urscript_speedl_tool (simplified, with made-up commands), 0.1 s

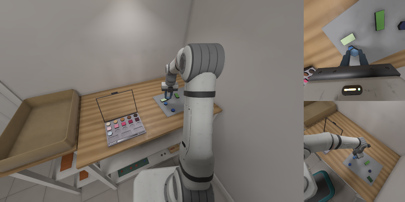R 122 535 611, 0 100 1, 100 0 2, 26. Base. Camera 1408, 0 69 73, 100 0 0

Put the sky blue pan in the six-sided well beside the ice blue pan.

speedl(in_tool([-0.141, -0.192, 0.001, 0.01, 0.00, 0.06]), a=5)
rq_move(205)
set_base([0.000, 0.000, 0.00])
